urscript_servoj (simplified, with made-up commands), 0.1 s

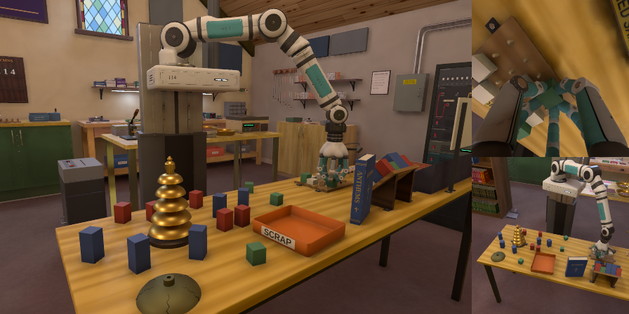R joints -61 76 71 1 33 138, 357 532 762, 0 1 -100, 21 -98 -1, 26, tips 0 -21 145, 20 -5 145, 6 20 143, -6 20 144, -21 -5 145. Torso joints 813. Camera 1189 -279 1055, -89 41 -19, 42 91 2
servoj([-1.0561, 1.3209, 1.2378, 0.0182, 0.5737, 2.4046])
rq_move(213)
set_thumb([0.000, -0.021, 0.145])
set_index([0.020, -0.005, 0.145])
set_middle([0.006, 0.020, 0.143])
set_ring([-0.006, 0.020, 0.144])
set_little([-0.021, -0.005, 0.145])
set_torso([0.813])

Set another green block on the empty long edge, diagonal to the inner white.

servoj([-1.0577, 1.3282, 1.2348, 0.0140, 0.5757, 2.4093])
rq_move(235)
set_thumb([0.000, -0.018, 0.144])
set_index([0.016, -0.004, 0.143])
set_middle([0.005, 0.015, 0.141])
set_ring([-0.004, 0.015, 0.142])
set_little([-0.016, -0.004, 0.143])
set_torso([0.812])
